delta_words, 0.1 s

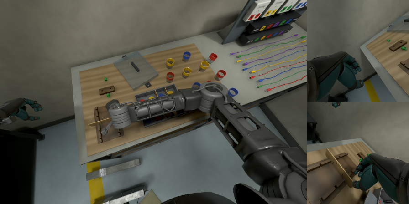R -198 598 195, -1 100 0, -63 -1 78, 19, tips 15 30 124, 24 64 125, 7 64 125, -10 40 66. L -525 498 164, 0 100 0, 33 0 -94, 27, tips 15 -26 124, 23 -68 125, 6 -68 125, -10 -40 66. Base. Camera 698, 0 91 40, 100 0 0

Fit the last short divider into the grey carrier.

R left 34 near 11 cw 10 open 1t500500500i500500500m500500500r500500500 L right 0 tipaway 0 open 1t500500500i500500500m500500500r500500500
